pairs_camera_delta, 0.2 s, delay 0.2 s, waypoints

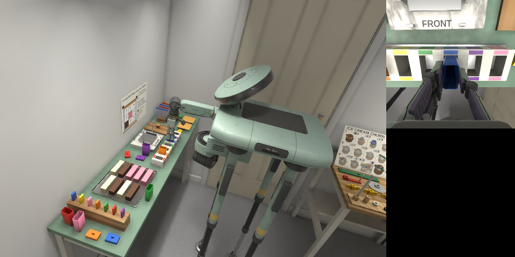R -147 50 1508, -14 83 53, 27 -48 83, 25. Base. Camera 947, 14 -84 -53

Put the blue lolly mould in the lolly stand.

position x=+0 y=+1 z=+1 rotation rx=+0.0 ry=+0.1 rz=-0.1 grip=+13 | base forward=-1 left=+0 turn_left=+0.0
